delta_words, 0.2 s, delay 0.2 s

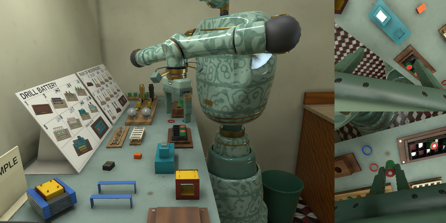R 53 255 1064, -1 100 0, -4 0 -100, 21. L 26 238 760, 0 100 0, -47 0 88, 110. Base. Camera 1198, -1 29 96, 100 3 0

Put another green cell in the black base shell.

R right 3 down 10 near 1 tipright 1 close 21 L right 0 B500500500
